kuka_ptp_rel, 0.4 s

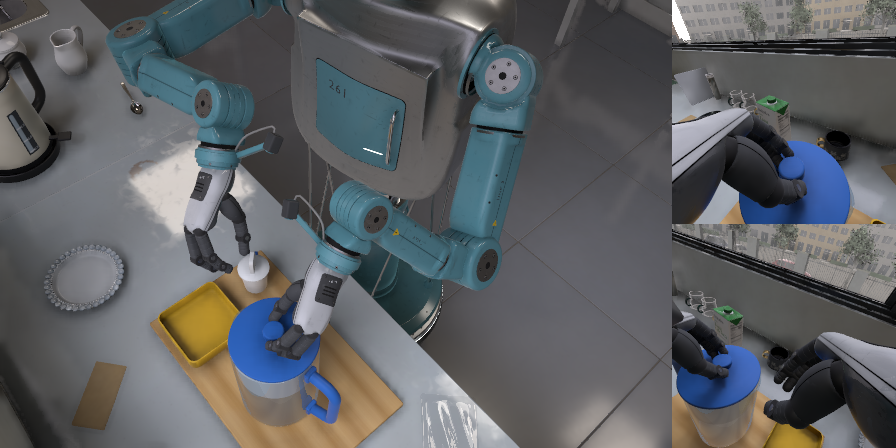R joints 90 17 -73 100 -130 79 -86, 539 53 1084, 3 46 -89, 100 -8 -1, 23, tips 15 28 124, 21 66 125, 4 66 125. L joints 45 18 -22 116 10 -99 78, 582 168 1040, 37 -45 -81, -77 -64 0, 27, tips 15 -23 125, 21 -67 126, 4 -63 125. Torso joints 306. Camera 862 456 1860, -48 -33 -81, -59 81 3

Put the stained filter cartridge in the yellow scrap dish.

R: PTP_REL {A1 0.01, A2 0.01, A3 0.00, A4 0.09, A5 -0.01, A6 0.05, A7 0.06}
R: GRIP(23.3)
L: PTP_REL {A1 3.30, A2 -0.77, A3 0.66, A4 -0.01, A5 1.00, A6 -3.38, A7 -0.68}
L: GRIP(9.5)
L: SET_thumb({thumb_x 0.7, thumb_y -14.3, thumb_z -3.1})
L: SET_index({index_x 0.2, index_y 10.5, index_z -2.3})
L: SET_middle({middle_x 0.0, middle_y 0.2, middle_z -1.5})
